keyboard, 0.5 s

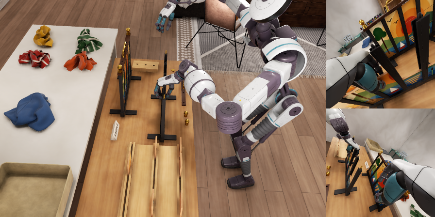R 51 1017 1893, -11 99 -13, -65 -17 -74, 41, tips 21 27 153, 30 88 155, 6 88 154. L 55 1223 1461, -5 100 1, 100 5 -1, 16, tips 21 -40 153, 30 -76 155, 6 -76 155. Base. Camera 1453, 3 67 74, 100 -4 0

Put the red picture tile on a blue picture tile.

L> d27 r42 s1 z8 thumb 0 4 0 index 0 -4 0 middle 0 -5 0
